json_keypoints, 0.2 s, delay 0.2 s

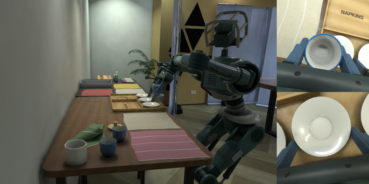R 435 -206 826, 39 -1 -92, -1 -100 1, 110. L 450 -7 936, 57 1 -82, 1 -100 0, 61. Base. Camera 788 1204 1185, -18 -96 -21, -98 18 2
{"right": {"points": [388.9, -204.9, 936.5, 435.5, -141.2, 825.1, 434.7, -271.2, 826.3]}, "left": {"points": [381.2, -8.3, 1035.0, 450.1, -47.5, 936.3, 449.2, 33.1, 936.7]}, "base": [0.0, 0.0, 0.000]}

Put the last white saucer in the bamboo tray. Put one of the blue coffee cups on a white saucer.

{"right": {"points": [382.0, -205.4, 950.5, 427.4, -141.2, 839.0, 426.5, -271.2, 839.6]}, "left": {"points": [381.1, -8.3, 1035.3, 449.8, -42.7, 936.6, 449.1, 28.4, 936.9]}, "base": [0.1, 0.1, 0.000]}
